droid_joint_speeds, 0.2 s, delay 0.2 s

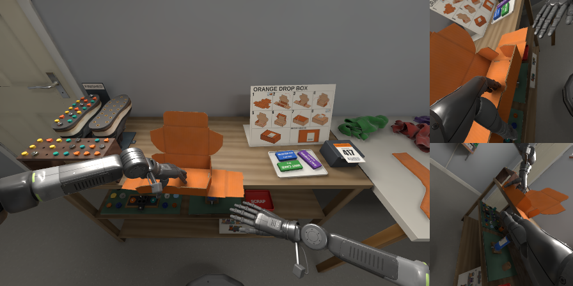R joints 18 60 -65 108 101 -8 -68, 322 -144 731, 24 30 -92, 38 84 38, 30, tips 56 104 75, 27 144 97, 4 153 102, -17 145 97, -40 123 85. L joints 70 52 -91 105 67 -46 8, 442 171 825, -7 11 -99, -65 75 13, 96, tips 16 12 123, 21 -105 124, 4 -107 125, -12 -107 122, -28 -105 102. Torso joints 313. Base. Head 0 42. Camera 84 0 1409, 73 0 -69, 0 -100 0

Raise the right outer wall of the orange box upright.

[0.44, -0.28, -0.20, -0.32, -0.45, -0.05, 0.67, 0.69, -0.005, 0.002, -0.004, 0.000, 0.000, 0.000, 0.000, 0.000, 0.000, 0.000, 0.000, 0.000, 0.000, 0.000, 0.000, 0.00, 0.00, 0.00, 0.00, 0.00, 0.00, 0.00, 0.00, 0.000, 0.000, 0.000, 0.000, 0.000, 0.000, 0.000, 0.000, 0.000, 0.000, 0.000, 0.000, 0.000, 0.000, 0.000, 0.000, 0.000, 0.000, 0.00, 0.00, 0.00]
